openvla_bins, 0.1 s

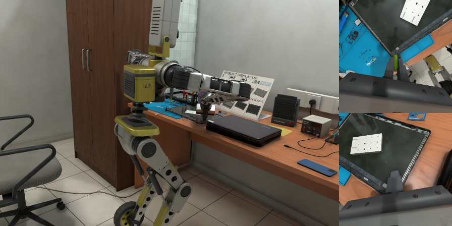R 222 34 1813, 4 56 82, 99 10 -11, 0. L 12 -118 1957, -6 95 30, -13 30 -95, 10. Base. Camera 1320, 4 -96 -29

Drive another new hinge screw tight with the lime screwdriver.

128 128 128 128 128 128 0 128 128 128 128 128 128 0 128 128 128
